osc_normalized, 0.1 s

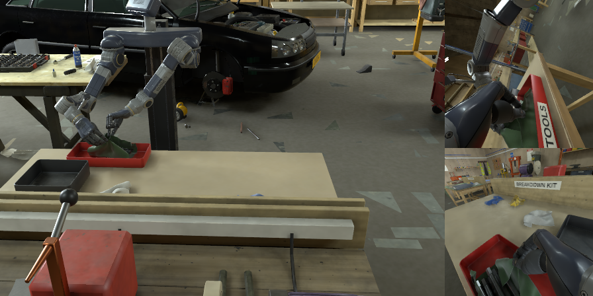R 635 -121 938, -25 62 -74, 93 38 0, 0, tips 14 41 125, 19 54 126, 4 51 125, -13 47 122, -28 49 110. L 520 -128 912, 58 -18 -79, -13 94 -31, 0, tips 14 -41 126, 16 -54 126, 6 -45 62, -10 -43 56, -22 -41 51. Base. Camera 2424 521 1744, -90 -5 -43, -5 100 -1

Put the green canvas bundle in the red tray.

[0.013, -0.002, -0.008, 0.000, 0.000, 0.000, 1.00, 0.000, 0.000, 0.000, 0.000, 0.000, 0.000, 0.000, 0.000, 0.000, 0.000, 0.000, 0.000, 0.000, 0.000, 0.000, 0.004, -0.002, 0.001, 0.004, -0.001, 0.015, 0.99, 0.000, 0.000, 0.000, 0.000, 0.000, 0.000, 0.000, 0.000, 0.000, 0.000, 0.000, 0.000, 0.000, 0.000, 0.000, 0.000, 0.000, 0.000]
